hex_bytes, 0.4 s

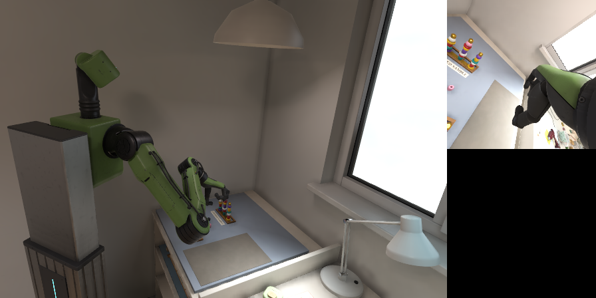R 18 628 1041, 23 95 -19, 90 -13 41, 29, tips 16 17 107, 16 78 108, 6 43 74, -10 40 66. Base. Camera 1624, 2 33 94, 100 -7 0

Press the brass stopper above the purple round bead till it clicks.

done
